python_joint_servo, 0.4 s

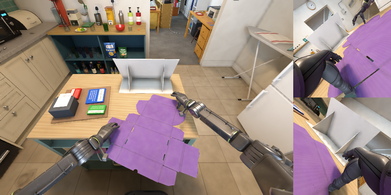R joints 36 37 -53 73 32 -12 21, 653 -194 894, 45 18 -87, 80 34 49, 81, tips 14 -8 104, 18 89 104, 3 90 105, -11 90 102, -24 88 86. L joints -11 47 -27 122 4 -34 37, 418 181 885, 31 -13 -94, -87 35 -34, 81, tips 13 9 103, 18 -89 104, 3 -90 105, -11 -90 102, -24 -88 86. Torso joints 822. Base. Head 0 47. Camera 133 0 1492, 68 0 -73, 0 -100 0
right.servo_j([0.637, 0.646, -0.934, 1.274, 0.559, -0.201, 0.363])
right.gripper.move(0.081)
right.move_thumb(0.014, -0.008, 0.104)
right.move_index(0.018, 0.089, 0.104)
right.move_middle(0.003, 0.090, 0.105)
right.move_ring(-0.011, 0.090, 0.102)
right.move_little(-0.024, 0.088, 0.086)
left.servo_j([-0.196, 0.828, -0.480, 2.136, 0.063, -0.598, 0.638])
left.gripper.move(0.081)
left.move_thumb(0.013, 0.009, 0.103)
left.move_index(0.018, -0.089, 0.104)
left.move_middle(0.003, -0.090, 0.105)
left.move_ring(-0.011, -0.090, 0.102)
left.move_little(-0.024, -0.088, 0.086)
torso.move(0.822)
base.move(0.000, 0.000, 0.000)
head.move(0.001, 0.819)

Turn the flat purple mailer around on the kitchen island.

right.servo_j([0.677, 0.331, -0.816, 1.019, 0.389, -0.156, 0.315])
right.gripper.move(0.080)
right.move_thumb(0.015, -0.008, 0.104)
left.servo_j([-0.413, 0.839, -0.420, 2.275, -0.046, -0.642, 0.674])
left.move_thumb(0.014, 0.009, 0.103)
